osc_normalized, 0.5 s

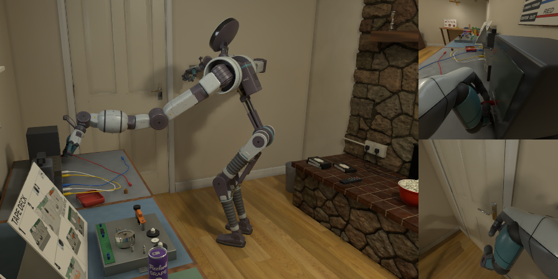R 604 -399 1114, 14 56 -82, 96 -26 -1, 14, tips 24 35 133, 26 83 135, 9 55 93. L 758 866 816, 34 46 -82, 80 -59 0, 0, tips 21 -43 132, 27 -69 137, 8 -56 79. Base. Camera -670 2229 1446, 36 -89 -28, -93 -38 1

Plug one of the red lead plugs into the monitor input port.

[0.000, 0.000, 0.000, 0.000, 0.000, 0.000, 0.77, 0.000, 0.000, 0.000, 0.000, 0.000, 0.000, 0.000, 0.000, 0.000, 0.010, 0.007, -0.005, 0.000, 0.000, 0.000, 1.00, 0.000, 0.000, 0.000, 0.000, 0.000, 0.000, 0.000, 0.000, 0.000, 0.000, 0.000, 0.000]
